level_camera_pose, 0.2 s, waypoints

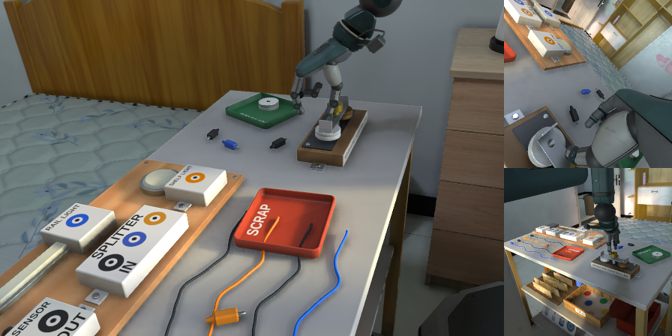R 99 369 862, 1 100 0, -98 1 18, 23, tips 22 23 124, 15 77 125, 6 44 75. Camera 447, -4 50 87, 100 8 0
R525592465501600500402501518023t500500500i500500500m500500500

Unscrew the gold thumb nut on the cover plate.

R529592467500600500402500520029t500492500
